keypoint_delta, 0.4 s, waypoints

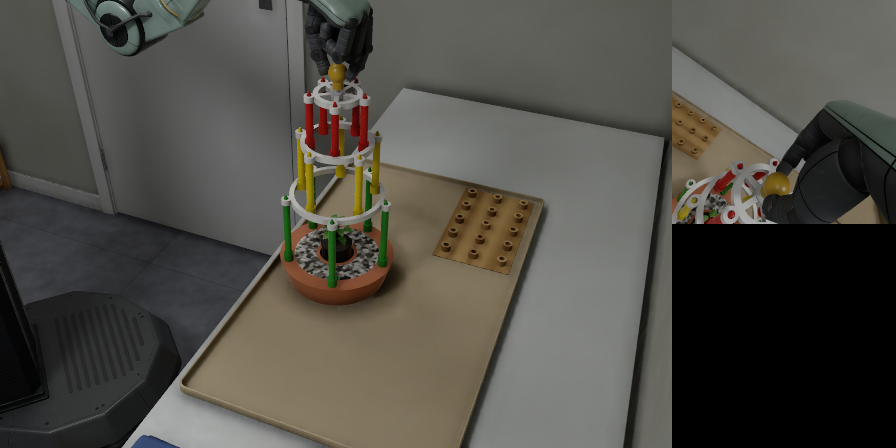R 5 481 1030, -2 100 1, 90 2 -43, 13, tips 20 32 149, 21 76 150, 8 54 76, -13 51 67. Base. Camera 907, 0 60 80, 100 0 0

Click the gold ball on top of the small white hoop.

R500505500512500494488499506t502516496i502487496m500500500r500499501 B500500500
